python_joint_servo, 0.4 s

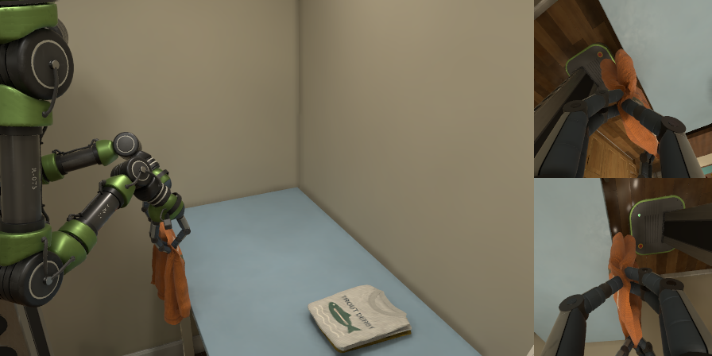R joints -49 -22 129 -28 -77 -128, 306 -31 1047, 1 9 -100, -100 4 -1, 1, tips 0 -8 141, 12 10 145, -12 12 145. L joints -6 -34 134 29 -63 150, 306 126 1046, 1 -18 -98, 83 -55 10, 0, tips 0 6 141, 12 -8 145, -12 -8 144. Torso joints 828. Base. Camera 187 -1130 1693, 31 86 -39, 94 -35 -3
right.servo_j([-0.848, -0.389, 2.246, -0.493, -1.341, -2.237])
right.gripper.move(0.001)
right.move_thumb(0.000, -0.008, 0.141)
right.move_index(0.012, 0.010, 0.145)
right.move_middle(-0.012, 0.012, 0.145)
left.servo_j([-0.099, -0.588, 2.334, 0.507, -1.100, 2.618])
left.gripper.move(0.000)
left.move_thumb(0.000, 0.006, 0.141)
left.move_index(0.012, -0.008, 0.145)
left.move_middle(-0.012, -0.008, 0.144)
torso.move(0.828)
base.move(0.000, 0.000, 0.000)

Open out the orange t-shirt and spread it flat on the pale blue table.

right.servo_j([-0.870, -0.421, 2.160, -0.514, -1.252, -2.166])
right.gripper.move(0.000)
right.move_thumb(0.000, 0.010, 0.132)
right.move_index(0.012, -0.008, 0.137)
right.move_middle(-0.012, -0.006, 0.137)
left.servo_j([-0.126, -0.615, 2.246, 0.513, -0.993, 2.585])
left.gripper.move(0.001)
left.move_thumb(0.000, -0.011, 0.131)
left.move_index(0.012, 0.008, 0.137)
left.move_middle(-0.012, 0.008, 0.136)
